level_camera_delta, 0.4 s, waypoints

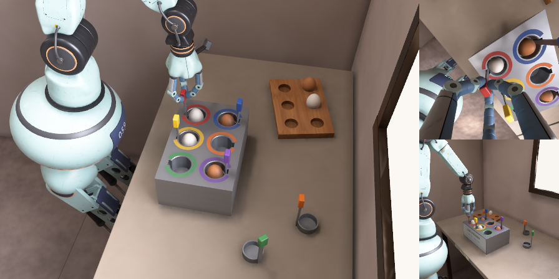R -69 893 955, 2 100 1, 29 0 -96, 11, tips 0 -16 146, 3 2 145, -18 10 146. Base. Camera 1088, 0 75 66, 100 1 0

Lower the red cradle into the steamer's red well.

R500505500500500500489t499516491i491493494m517483488 B500500500
